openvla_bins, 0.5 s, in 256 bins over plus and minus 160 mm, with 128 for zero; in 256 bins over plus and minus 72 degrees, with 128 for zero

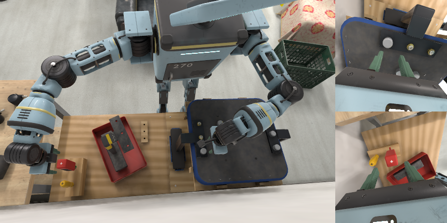R -482 217 778, -7 40 91, -7 -92 39, 72. L 199 159 837, -8 41 91, -6 -91 40, 44. Base. Camera 1836, 7 -40 -91

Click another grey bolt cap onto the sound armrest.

128 128 128 128 128 128 167 185 90 148 128 128 128 102 128 128 128
